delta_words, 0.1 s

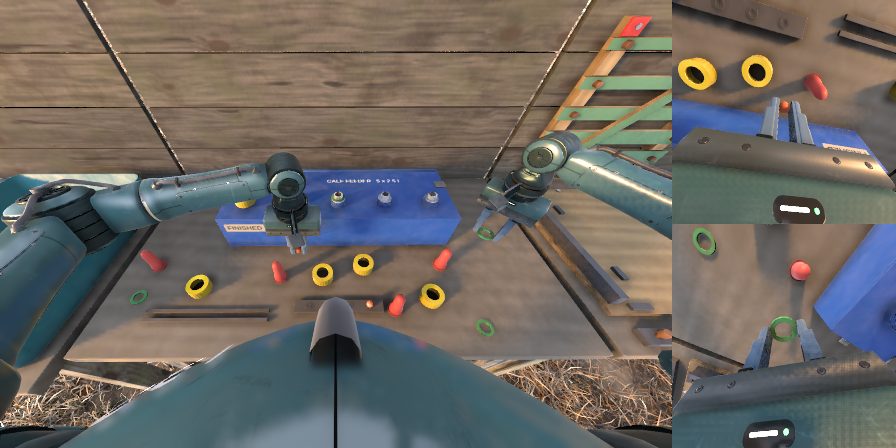R 367 412 351, -1 100 0, -71 -1 70, 36. L -89 436 317, -1 100 0, -100 -1 -1, 15. Base. Head 0 48. Camera 555, 0 74 67, 100 0 0

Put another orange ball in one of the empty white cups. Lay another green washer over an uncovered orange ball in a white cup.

R left 20 up 30 away 31 tipaway 0 close 9 L left 9 up 24 away 44 tipaway 0 close 3 E500499
